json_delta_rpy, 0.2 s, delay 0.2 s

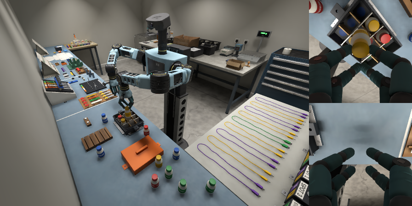R 355 -261 148, 0 0 -100, 0 -100 0, 18, tips 19 -17 131, 19 17 131, -19 17 131, -19 -17 131. L 388 13 181, 1 1 -100, 71 -71 0, 23, tips 19 19 130, 19 -20 131, -19 -4 131, -19 7 130. Base. Camera 723 778 768, -49 -65 -57, -79 62 -3

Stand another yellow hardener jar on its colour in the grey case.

{"left": {"position": {"x": 0.1, "y": 0.8, "z": -0.7}, "grip": 0.08}}
